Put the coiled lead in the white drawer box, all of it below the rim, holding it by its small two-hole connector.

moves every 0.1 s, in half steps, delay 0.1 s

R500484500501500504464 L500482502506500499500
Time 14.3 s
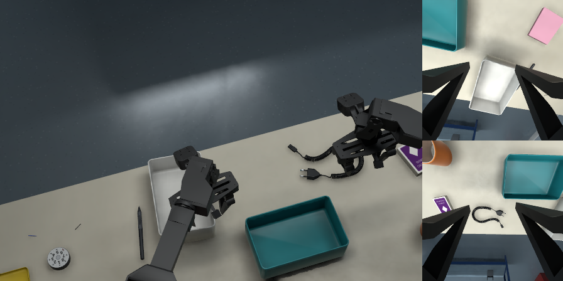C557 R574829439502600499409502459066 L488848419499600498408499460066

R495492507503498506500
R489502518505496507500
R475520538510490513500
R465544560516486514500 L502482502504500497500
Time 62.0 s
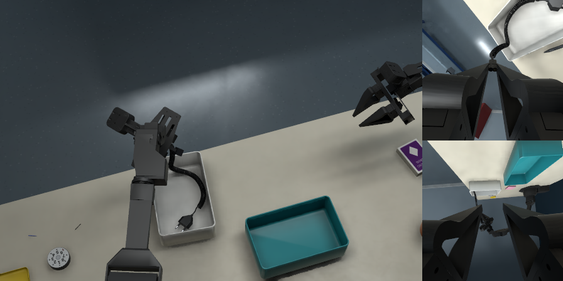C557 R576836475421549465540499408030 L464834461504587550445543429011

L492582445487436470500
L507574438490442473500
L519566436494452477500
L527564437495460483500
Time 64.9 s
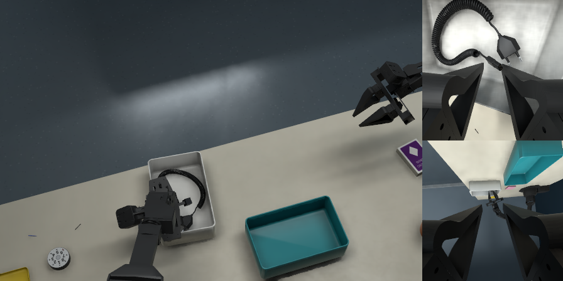C557 R576836475421549465540499408030 L466879436504595532518531407026

L494374503
L493372493
L491374479
L490378461
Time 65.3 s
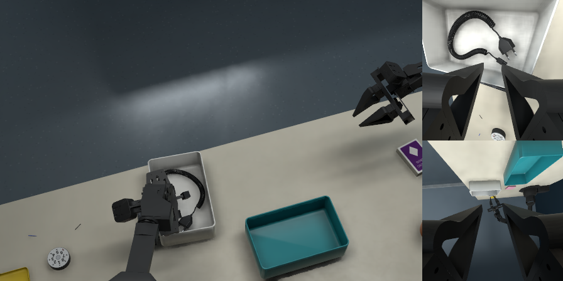C557 R576836475421549465540499408030 L465866434504595532518531407026

L489380441
L489390425
L490406419
L491422427
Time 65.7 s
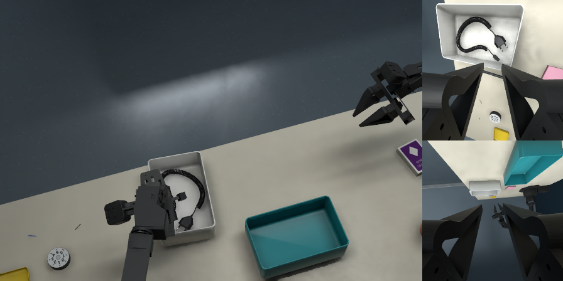C557 R576836475421549465540499408030 L464851425504594534518533407026

L491438443
L494454460
hold
hold
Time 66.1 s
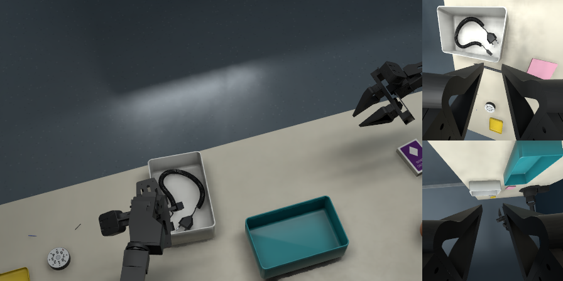C557 R576836475421549465540499408030 L464843416504594534518533407026

hold
hold
hold
hold
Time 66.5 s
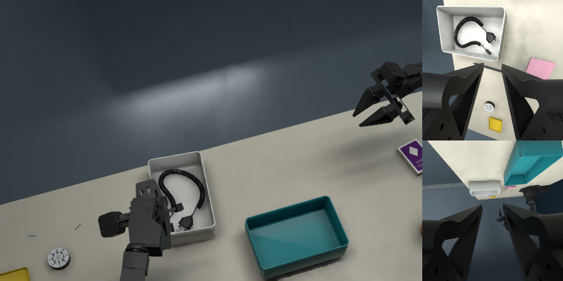C557 R576836475421549465540499408030 L463843415504594534518533407026

hold
hold
hold
hold
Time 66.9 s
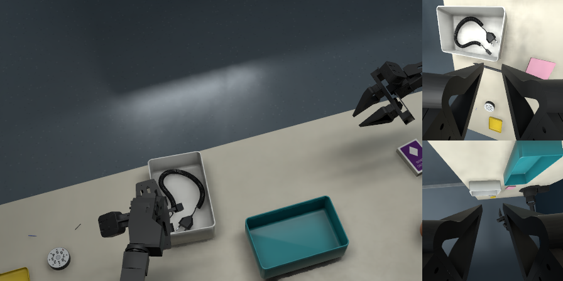C557 R576836475421549465540499408030 L463843415504594534518533407026

done
